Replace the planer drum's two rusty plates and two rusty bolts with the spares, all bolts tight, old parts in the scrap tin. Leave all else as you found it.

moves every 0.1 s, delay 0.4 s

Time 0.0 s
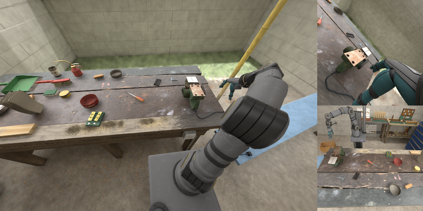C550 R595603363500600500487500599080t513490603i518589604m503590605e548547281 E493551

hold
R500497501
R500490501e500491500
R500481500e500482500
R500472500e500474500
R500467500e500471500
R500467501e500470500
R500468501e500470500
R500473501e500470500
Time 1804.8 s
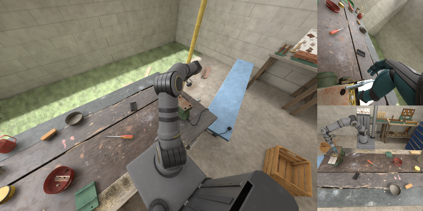C551 R525632393501600501403501524053t513506604i520571605m506572605e509563326 E462552

hold
R500501500
hold
hold
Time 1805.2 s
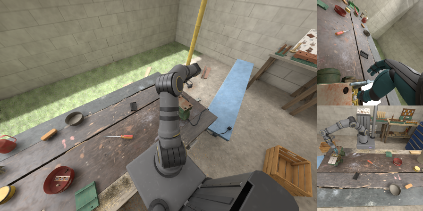C551 R526636393500600500402500519053t513506604i520571605m506572605e510566329 E462552

R499500501500524500500
R498500502500549500500e482473471
R497499502500571500500
R497499501500581500500
R498499500500584500500e472469447
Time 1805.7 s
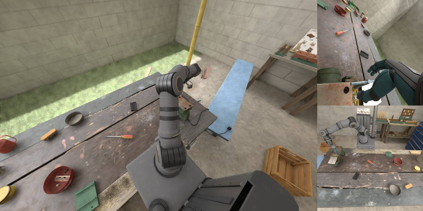C551 R526636393500600500402500520053t513506604i520571605m506572605e510566329 E462552

R499501500500585500500
R500501500500585500500e449497466
R501501502501584500500
R501498504502582499500
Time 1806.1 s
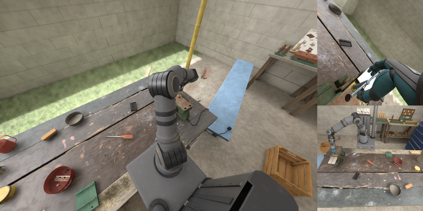C551 R525637394501600500436501577053t513506604i520571605m506572605e504558320 E462552

R500494506503580497500
R499492506503580496500
R499494505502582496500e442605528
R501497503501584497500e475592537
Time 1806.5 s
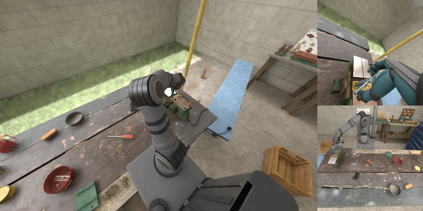C551 R525638393498600496519504598053t513506604i520571605m506572605e491554309 E462552

R502500501500586497500
R503502499499587497500
R504502498499587498500
R504501497498570498500e548518545
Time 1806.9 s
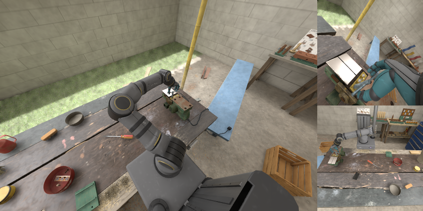C551 R525636395497600499585503552053t513506604i520571605m506572605e464580313 E462552

hold
R501499498498504499500
R499498500499466500500
R498495500500438500500e457486459
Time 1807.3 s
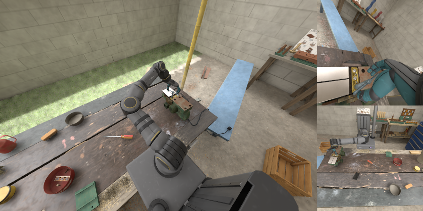C551 R526637395499600502594502466053t513506604i520571605m506572605e468597327 E462552

R497492500500423500500e455475448
R497490499500417499500e466459445
R498489498500415498500e486438447
R499489497500415497500e513417452
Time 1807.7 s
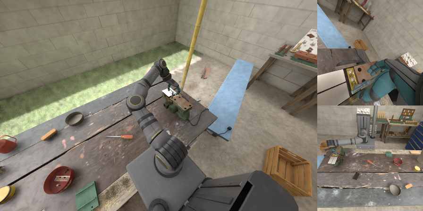C551 R526637395499600501592501460053t513506604i520571605m506572605e473599332 E462552

R500490496501416497500e546401459
R501494496501417498500e581397467
R501498496501419499500e604411477
R500498497501418499500e605438491
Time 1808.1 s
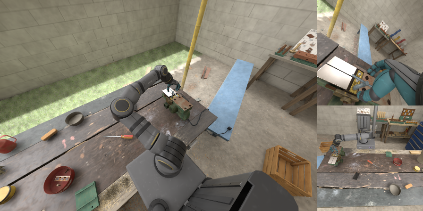C551 R525633395497600500590502543053t513506604i520571605m506572605e462589317 E462552

R500495498502416499500
R500491500504414500500e559495526
R501492500504414501500e540514542
R501495500503413502500e531528553
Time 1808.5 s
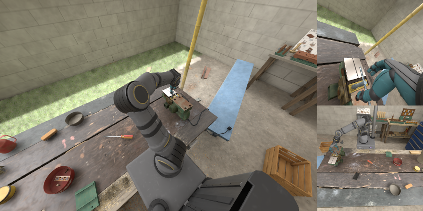C551 R525633394499600497526503596053t513506604i520571605m506572605e480559307 E462552

R502498499501413502500e530538558
R503503498499427502500
R503508497499451502500
R502513497
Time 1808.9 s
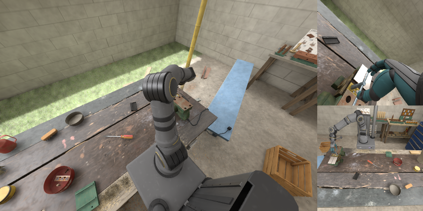C551 R525631394502600499443502582053t513506604i520571605m506572605e501553312 E462552

R501517498499490502500
R500516500499510501500
R499512501500536500500
R497505502500560500500e479471466
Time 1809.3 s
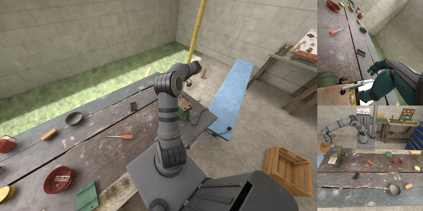C551 R525632393501600501403501524053t513506604i520571605m506572605e508563326 E462552

R497501501500575500500e474465453
R498500500500582501500
R499500500500585501500e471473449
R500501500500586500500
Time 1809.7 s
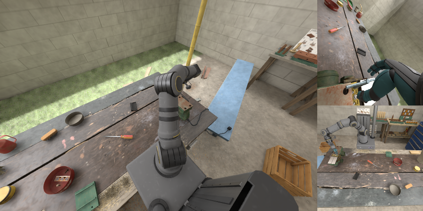C551 R525637393501600500407500536053t513506604i520571605m506572605e509564327 E462552

R500502501500585500500e435509475
R501500503502583499500
R500496505503580498500
R500492506504580497500
